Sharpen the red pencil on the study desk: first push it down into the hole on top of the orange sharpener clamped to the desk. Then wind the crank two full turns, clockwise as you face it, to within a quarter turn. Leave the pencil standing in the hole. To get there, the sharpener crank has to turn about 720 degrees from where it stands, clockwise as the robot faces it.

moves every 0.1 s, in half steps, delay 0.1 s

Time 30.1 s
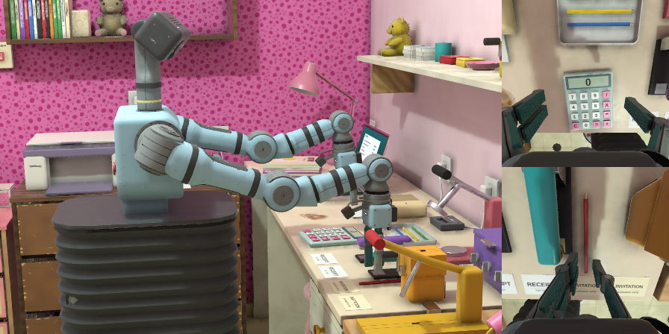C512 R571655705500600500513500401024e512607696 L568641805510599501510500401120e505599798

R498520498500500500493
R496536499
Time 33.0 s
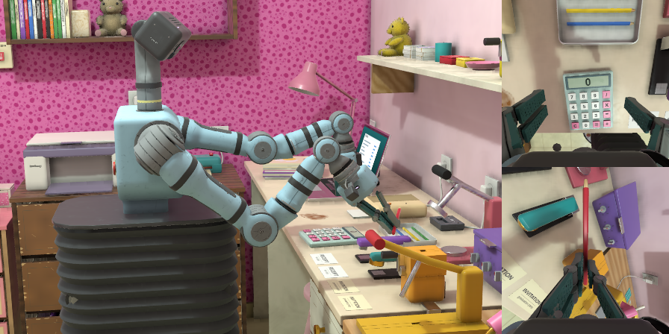C512 R578627695567573491570433477006e499628697 L568641804510599501510500401120e504599798

R520458474447440476500
R516462477454448477500
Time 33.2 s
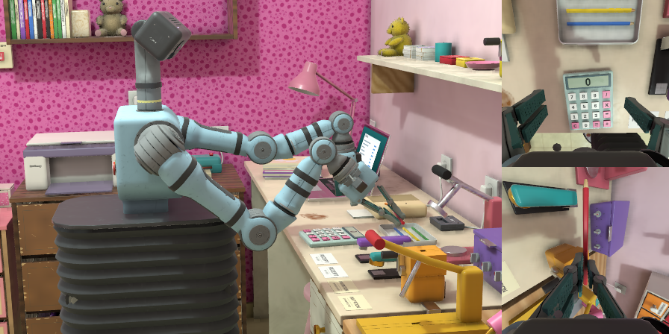C512 R581622692575566493566425508006e499630693 L568641804510599501510500401120e504599798

R513470482465460484500
R509482490478476490500
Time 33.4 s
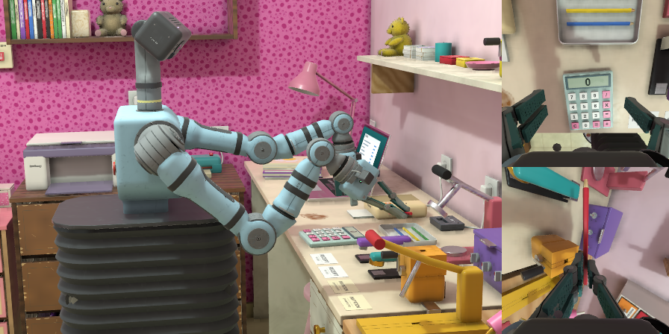C512 R582618689581559497557424532006e498631688 L568641804510599501510500401120e504599798

R503490495489488494500
hold
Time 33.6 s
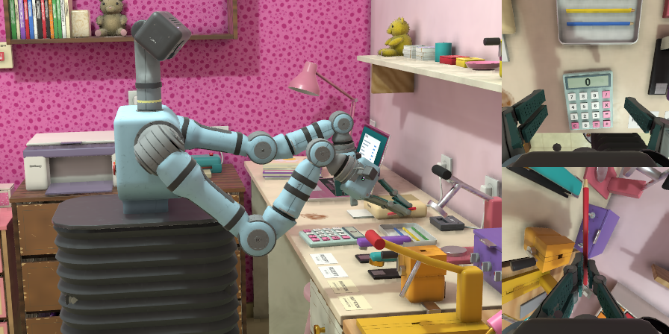C512 R583617689582557499552425541006e498631685 L568641804510599501510500401120e504599798

R500500500
hold
hold
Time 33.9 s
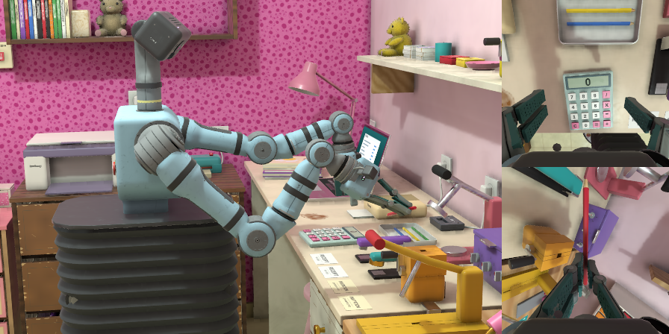C512 R583617688583556499551425541006e498631684 L568641804510599501510500401120e504599798

hold
R510486488485492492500
R520472476466484481500
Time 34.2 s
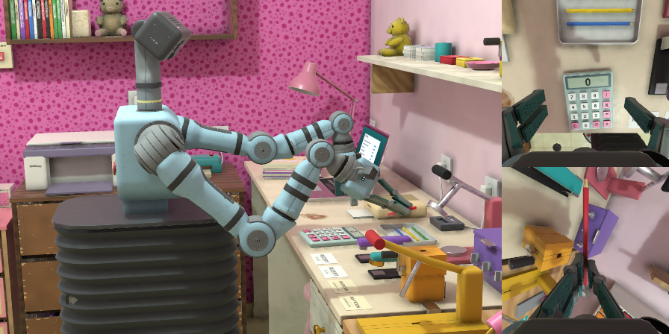C512 R583617688583556499551425541006e498631684 L568641804510599501510500401120e504599798

R527462469451478472500
R527458467439476466500
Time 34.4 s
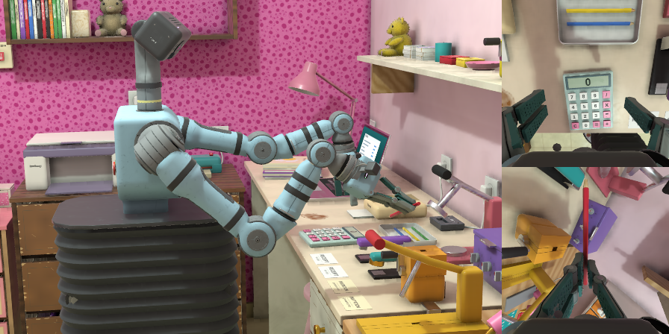C512 R585614686586551498545428553006e498631682 L568641804510599501510500401120e504599798

R522460474435472462500
R515468481433472463500
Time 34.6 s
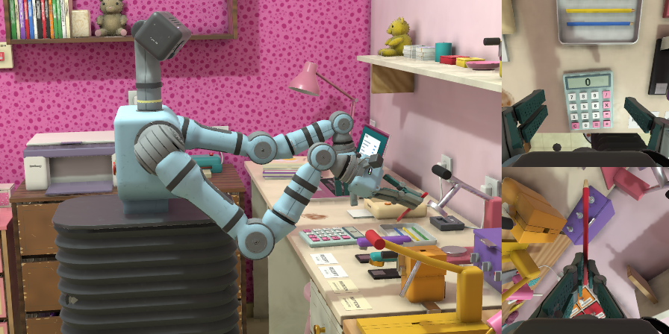C512 R588610683591540496531437571006e497632679 L568641804510599501510500401120e504599798

R508482485431480463500
R502494488431486463500
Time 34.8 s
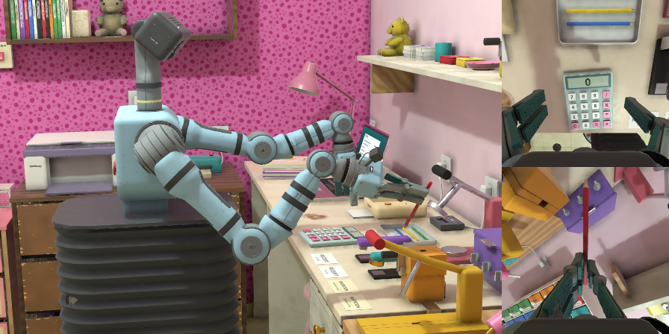C512 R590606681596527497516453587006e494634676 L568641804510599501510500401120e504599798

R497508492436490466500
R494518499446494470500
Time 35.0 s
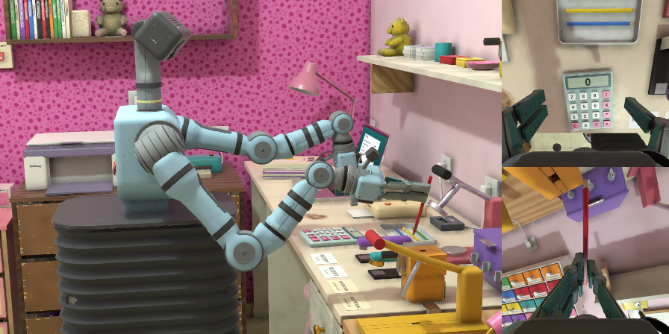C512 R591605679599514497506475597006e490637674 L568641804510599501510500401120e504599798

R496524501471496483500
R498528498
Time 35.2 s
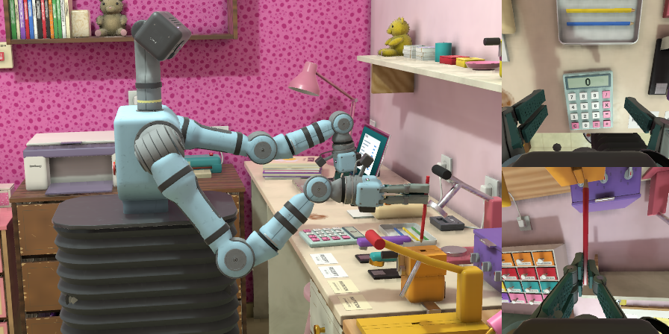C512 R590607679600503498502495600006e485641673 L568641804510599501510500401120e504599798

R500520498498500500500
hold
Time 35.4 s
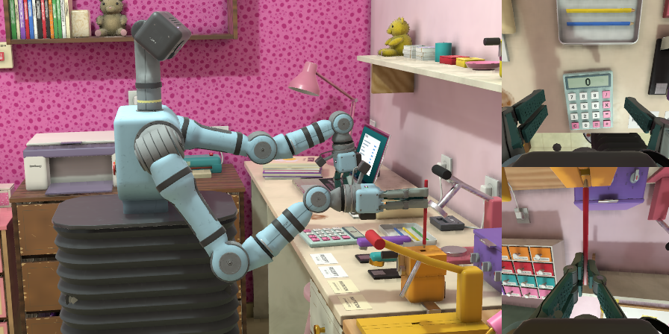C512 R590610679600500499501500600006e482642672 L568641804510599501510500401120e504599798

hold
hold
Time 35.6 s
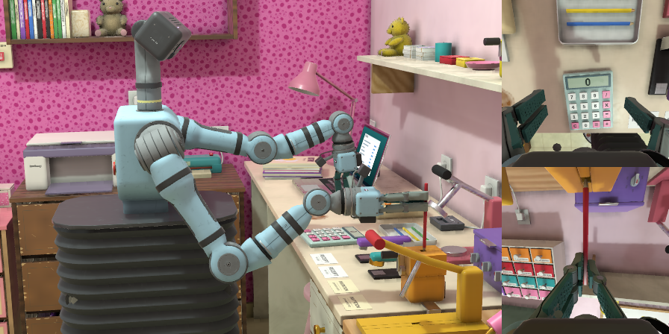C512 R590611679600500498502500600006e482642672 L568641804510599501510500401120e504599798

R500502500
R500506498
R500510498
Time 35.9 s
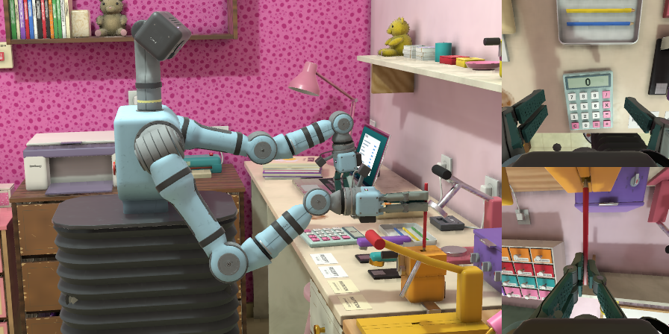C512 R590611679600500498502500600006e482642672 L568641804510599501510500401120e504599798

R500512498
R500512500
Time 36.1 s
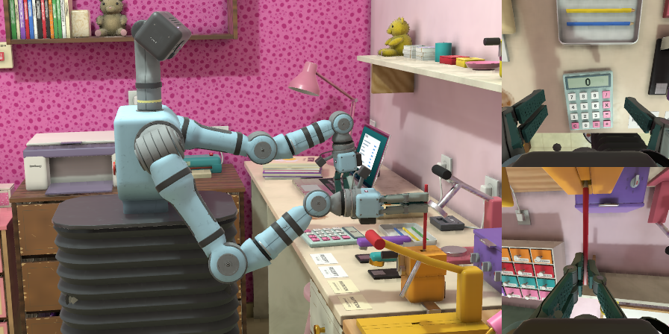C512 R590612678600500499501500600006e482643672 L568641804510599501510500401120e504599798

R496506501
R496508501
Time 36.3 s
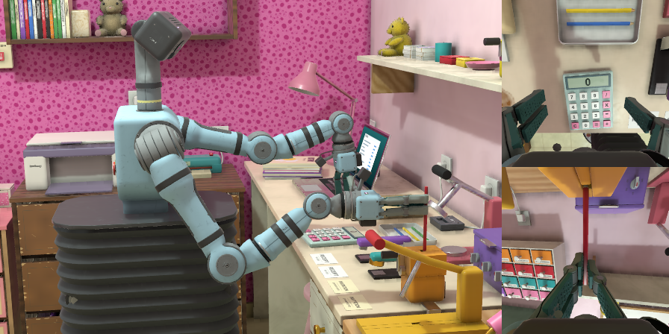C512 R590613678600500498502500600006e481643672 L568641804510599501510500401120e504599798

R498510498
R502506500
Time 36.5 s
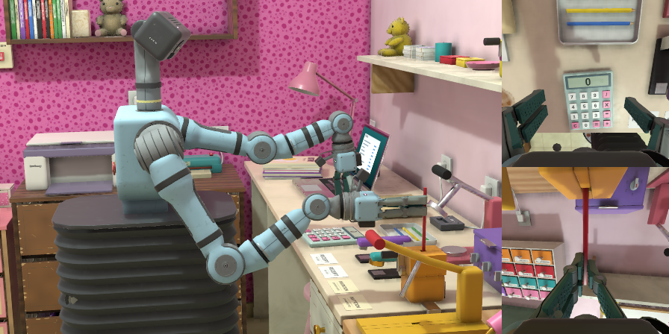C512 R590613678600500498502500600006e480643672 L568641804510599501510500401120e504599798

R502508500
R502508500
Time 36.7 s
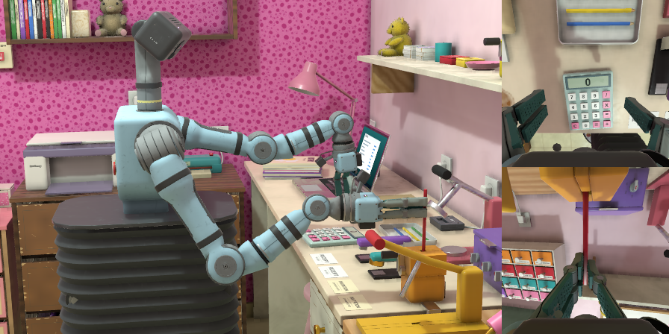C512 R590614678600500499501500600006e480643672 L568641804510599501510500401120e504599798

R500510500
R500512500
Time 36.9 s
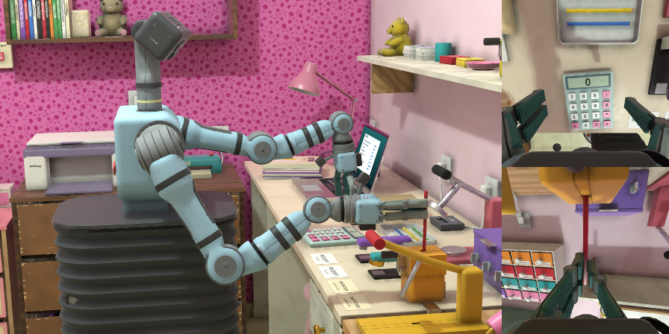C512 R590615678600500498502500600006e480644672 L568641804510599501510500401120e504599798

R500512500
R500512500
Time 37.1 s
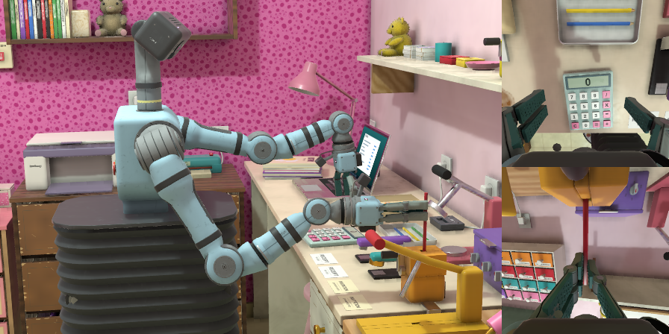C512 R590617678600500498502500600006e480644672 L568641804510599501510500401120e504599798

R498510500
R498510500
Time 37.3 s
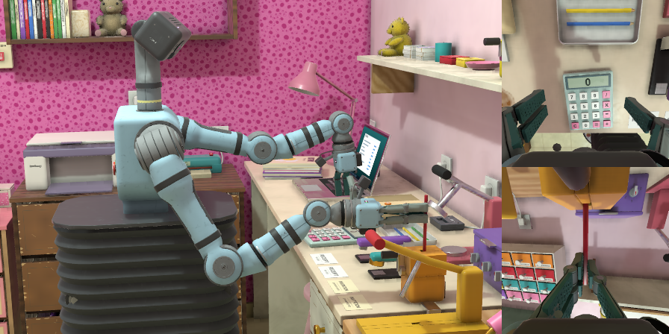C512 R590618678600500498502500600006e479644672 L568641804510599501510500401120e504599798

R500512500
R500512500
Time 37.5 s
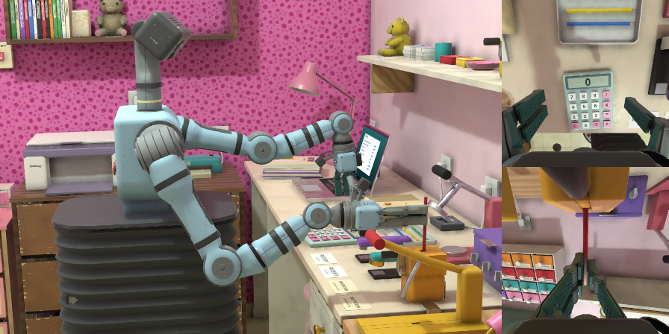C512 R590619678600500498502500600006e478644673 L568641804510599501510500401120e504599798

R500510500
R500510500
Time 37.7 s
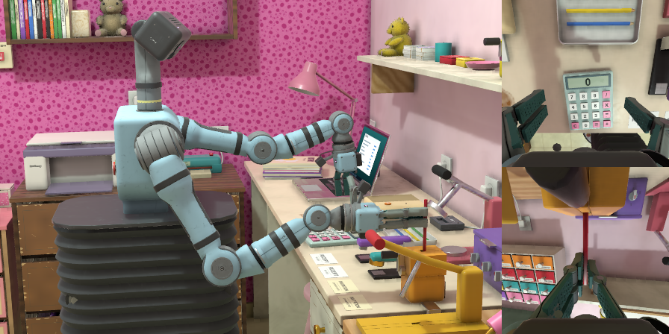C512 R590620678600500498502500600006e478645673 L568641804510599501510500401120e504599798

R500510500
R500508500
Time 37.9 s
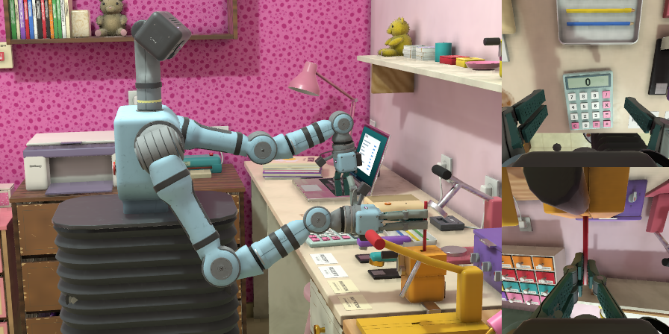C512 R590621678600500498502500600006e478645673 L568641804510599501510500401120e504599798

R500508500
hold
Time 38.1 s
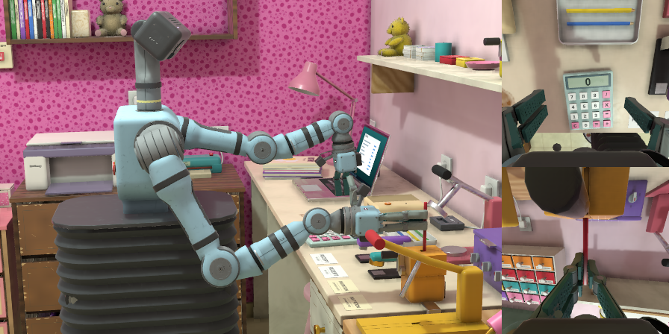C512 R590622678600499498502500600006e477645673 L568641804510599501510500401120e504599798

hold
R502502500500500500500
hold
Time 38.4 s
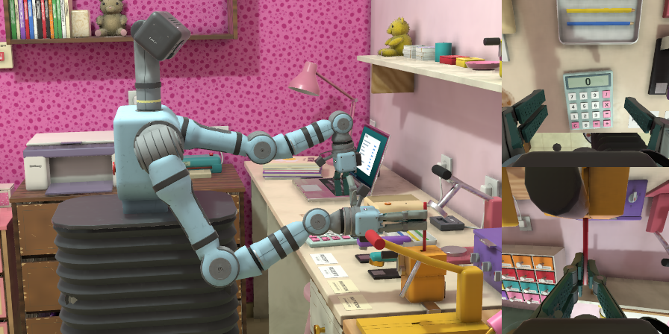C512 R590622678600499498502500600006e477645673 L568641804510599501510500401120e504599798

hold
hold
R500500500
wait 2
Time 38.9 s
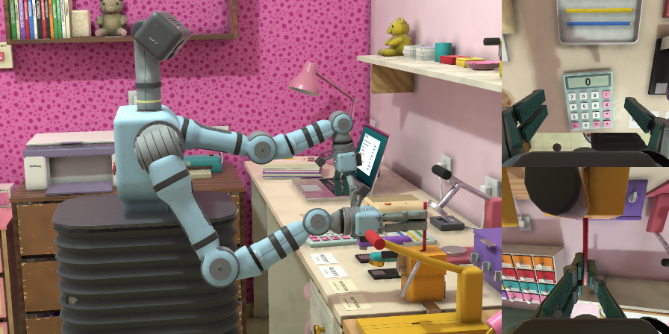C512 R590622678600499498502500600006e477645673 L568641804510599501510500401120e504599798

hold
R500500500500500500516
hold
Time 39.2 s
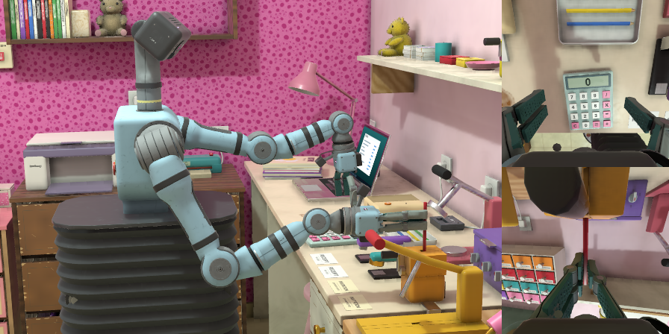C512 R590622678600499498502500600006e477645673 L568641804510599501510500401120e504599798

hold
hold
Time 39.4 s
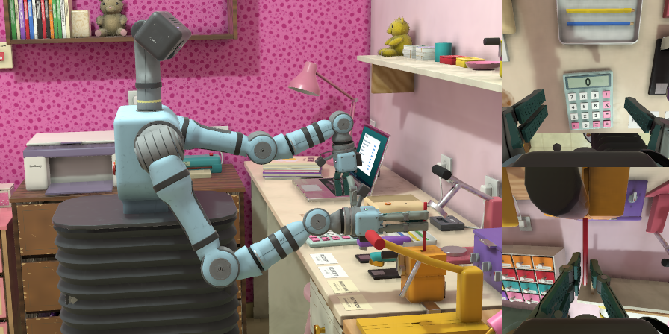C512 R590622678600499498502500600022e477645673 L568641804510599501510500401120e504599798

R498500500502500500518
R480502499517500505500
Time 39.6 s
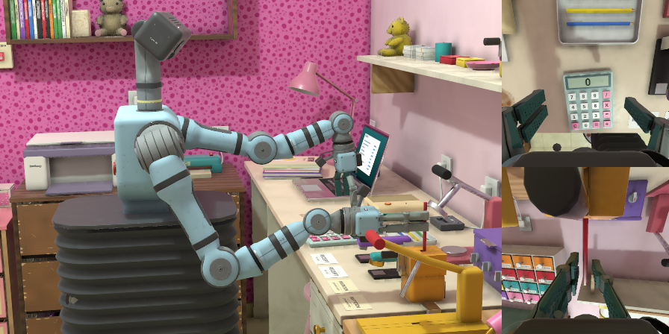C512 R590622678600499498502500600022e477645673 L568641804510599501510500401120e504599798

R460504501538500512500
R456500501557504515500
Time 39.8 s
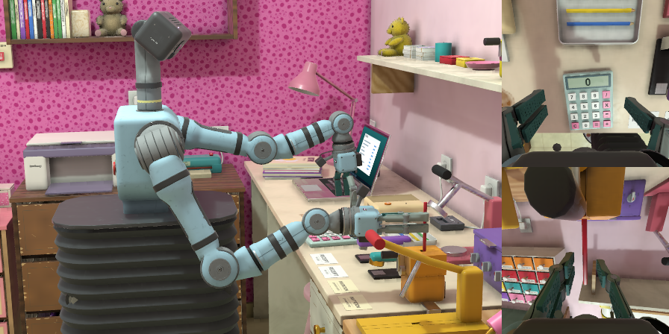C512 R588622678600501498502495600040e476646672 L568641804510599501510500401120e504599798

R464498500572510516500
R471498499582516519500
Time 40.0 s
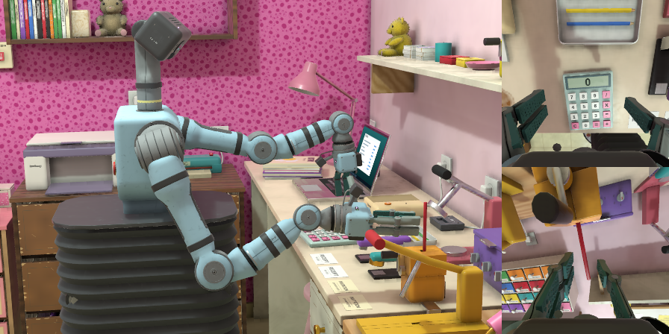C512 R583622678600506498503476597040e473647671 L568641804510599501510500401120e504599798

R478500500583518521500
R478500500583518521500
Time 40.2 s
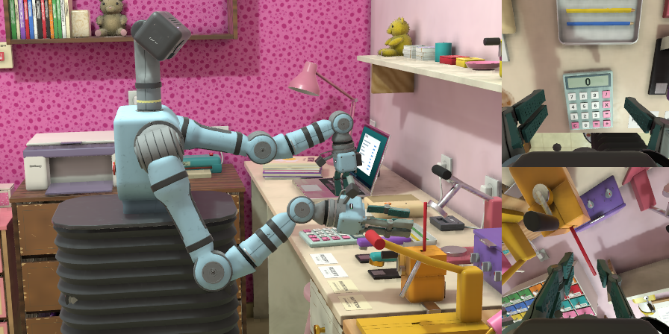C512 R580622678599514496511449585040e473647672 L568641804510599501510500401120e504599798

R476500500585518520500
R478500500585518520500
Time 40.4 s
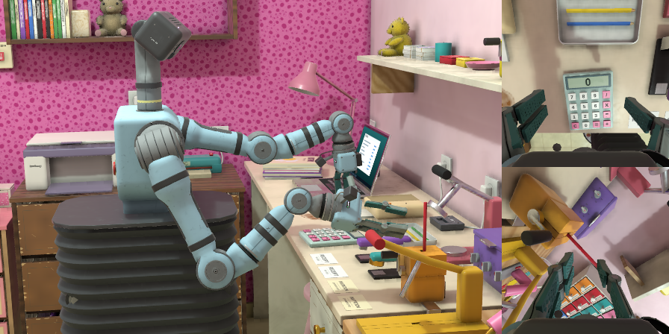C512 R578622678597523495521426565040e475646672 L568641804510599501510500401120e504599798

R477502498585518520500
R477506496581524521500
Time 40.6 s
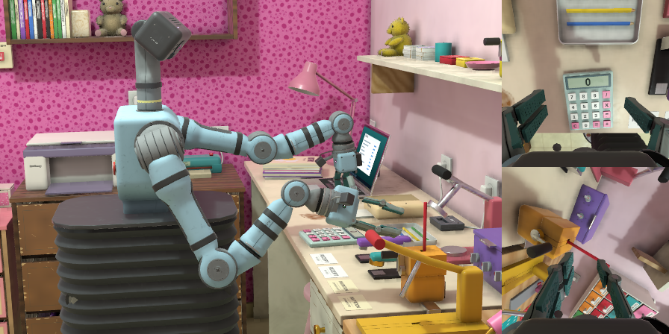C512 R575622679595531497530412537040e477645669 L568641804510599501510500401120e504599798

R477508496579532521500
R479510495575538522500
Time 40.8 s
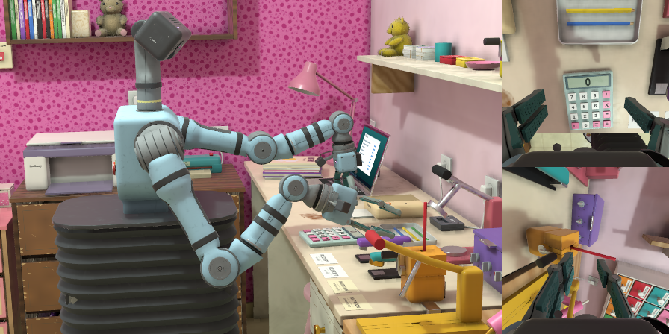C512 R572623678593538500538408507040e478643666 L568641804510599501510500401120e504599798

R481512495571542523500
R481516493571546525500
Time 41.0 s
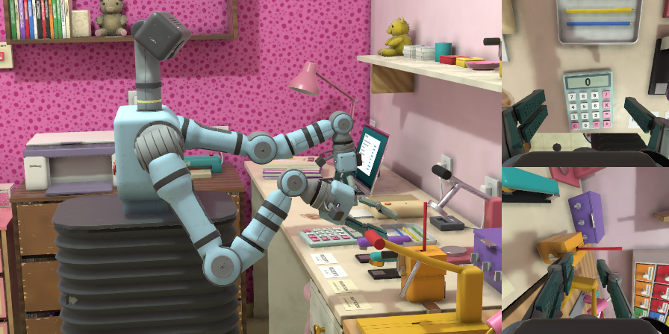C512 R570624678589545499543413477040e479642666 L568641804510599501510500401120e504599798

R481516493571548523500
R481518493571548525500
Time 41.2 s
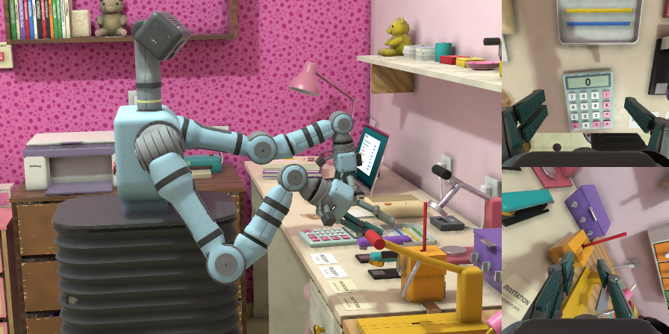C512 R568626677585553498544427448040e482641666 L568641804510599501510500401120e504599798

R481518493571548525500
R483518493569546525500
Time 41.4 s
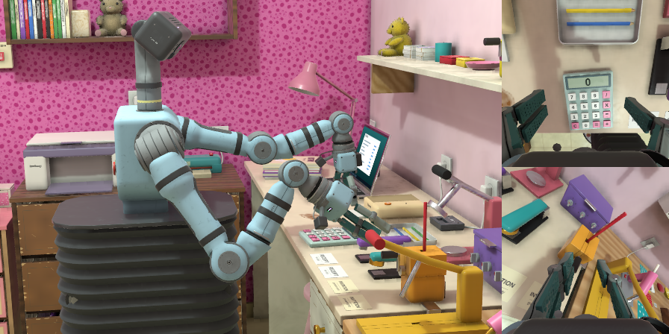C512 R566628677580560498537447424040e483639665 L568641804510599501510500401120e504599798

R487518494569546523497
R499524496553536528500
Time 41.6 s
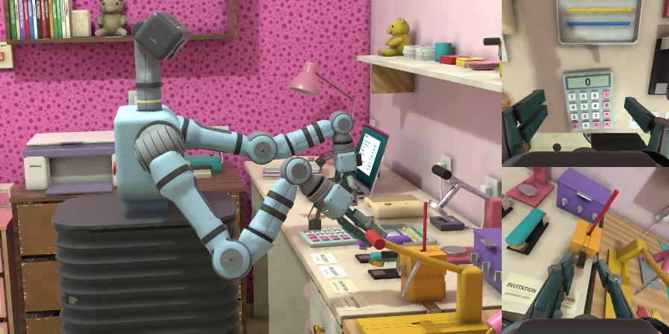C512 R564630676575566501527471408040e485638662 L568641804510599501510500401120e504599798

R514532498528522532496
R522534500509510529500
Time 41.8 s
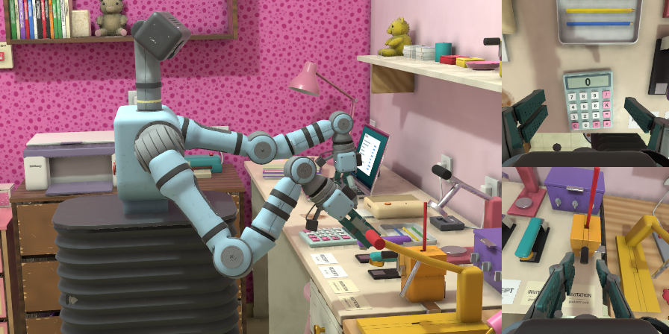C512 R563632675569573506514494401037e486635659 L568641804510599501510500401120e504599798

R525530504500502526500
R521524503497500521500
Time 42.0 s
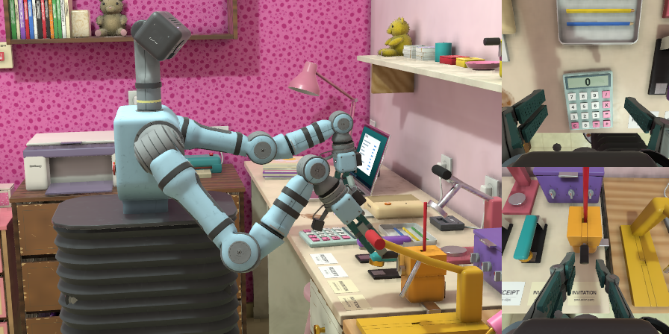C512 R566636675560580506510500401036e490633662 L568641804510599501510500401120e504599798

R514522502499500516465
R506514501497500509500
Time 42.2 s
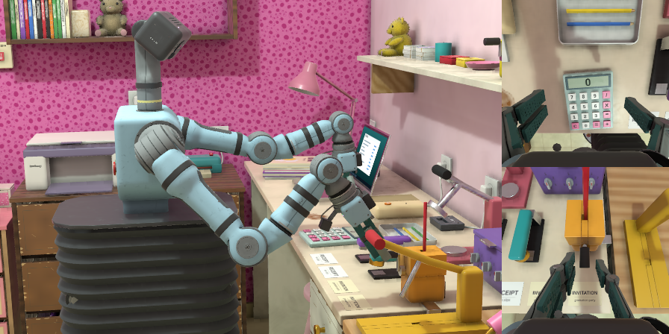C512 R569639676553585506510500401036e494631666 L568641804510599501510500401120e504599798

hold
hold
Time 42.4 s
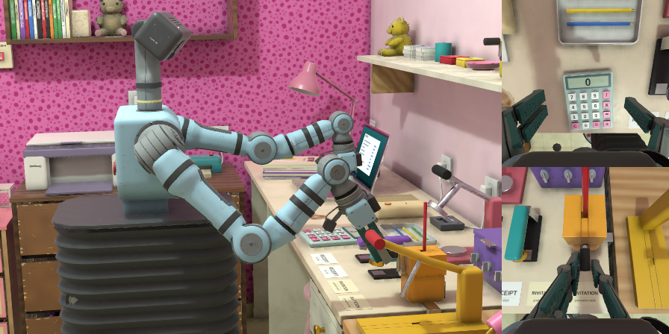C512 R570641676549587506510501401017e496630667 L568641804510599501510500401120e504599798

hold
hold
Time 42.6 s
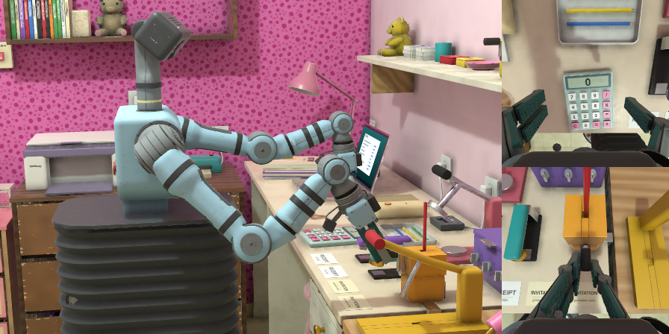C512 R570641676550587505511500401017e496630667 L568641804510599501510500401120e504599798

R500502490
R503504479
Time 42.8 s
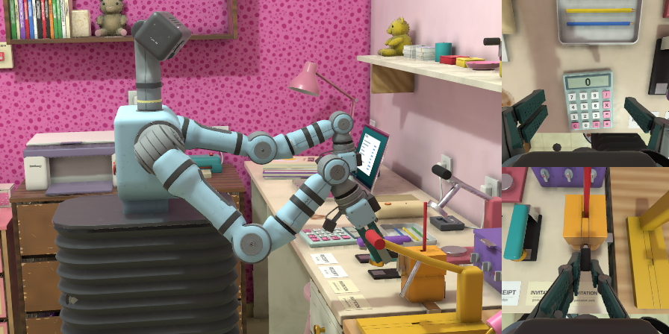C512 R570641676550587506511500401017e496630667 L568641804510599501510500401120e504599798

R504510463
R506516450
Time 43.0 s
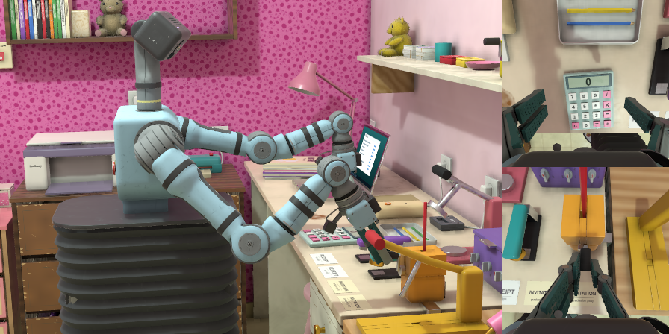C512 R570641674550586507512501401017e495630665 L568641805510599501510500401120e504599798

R505526446 L502500498
R504526453498504500500
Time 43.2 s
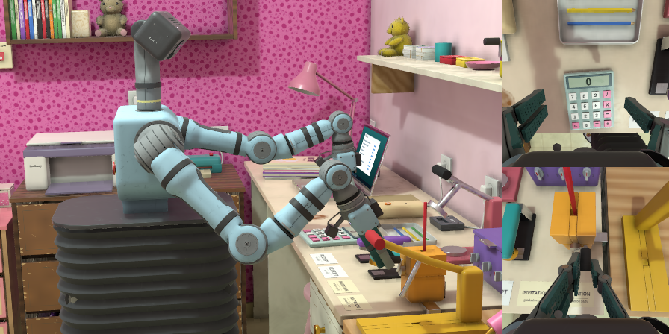C512 R570643670550586507512501401017e494629661 L568641805510599501510500401120e504599798

R505528469
R503532481
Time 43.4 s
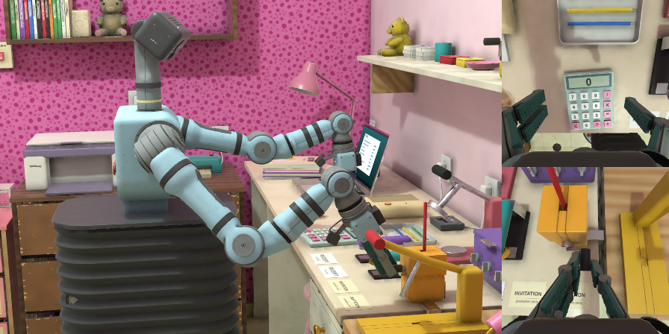C512 R570646667549587508512503401018e492629658 L568641805510599501510500401120e504599798

R501544492
R499554504 L503500493
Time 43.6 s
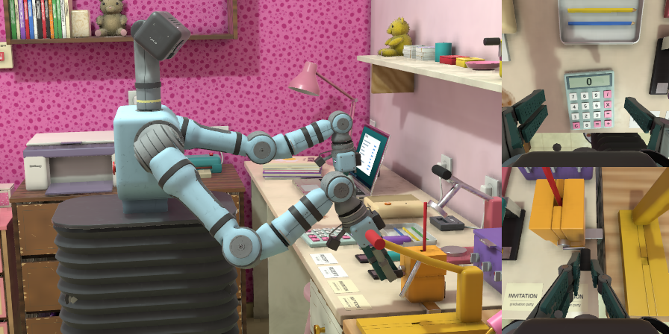C512 R570649666550586507511502401017e491630658 L568641805510599501510500401120e504599798

R499558516 L503500495
R496552527 L502500500
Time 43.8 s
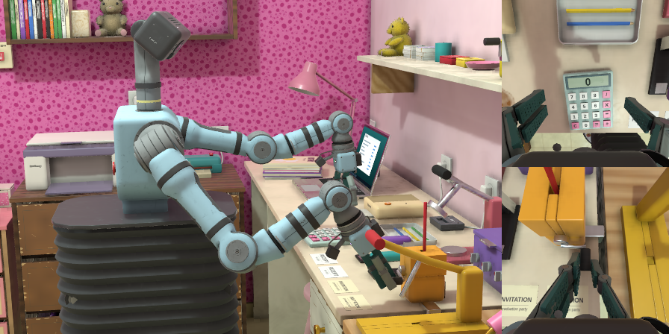C512 R570654667551586507511501401018e489633658 L568641804510599501510500401120e505599798

R497542531
R497530531
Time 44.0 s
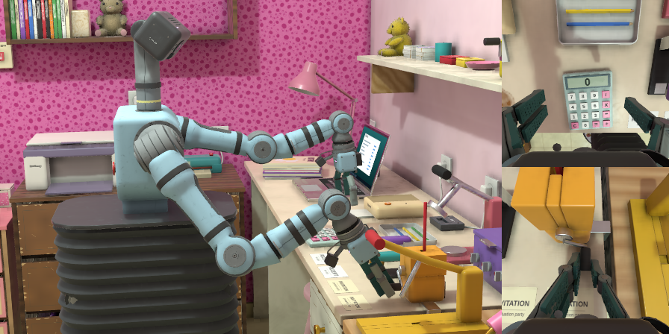C512 R570659670551586506511500401017e487636661 L568641804510599501510500401120e505599798

R496516537
R497504541
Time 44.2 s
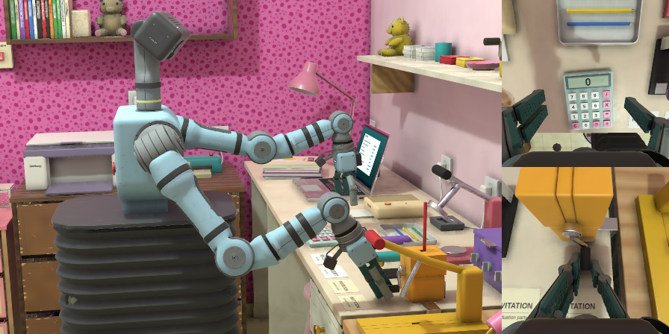C512 R570661673551586506511500401017e486637664 L568641804510599501510500401120e505599798

R496490547
R495476554
